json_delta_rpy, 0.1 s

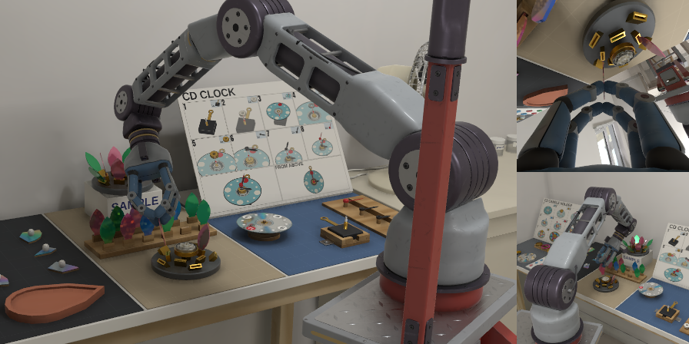R 816 31 927, -60 41 -69, -72 -64 24, 0, tips 18 -4 146, 18 8 145, -18 4 146, -18 -6 145. Base. Camera -248 1167 1516, 56 -77 -30, -80 -60 4

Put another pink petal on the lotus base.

{"arm": {"position": {"x": -0.3, "y": -0.4, "z": -1.6}}}
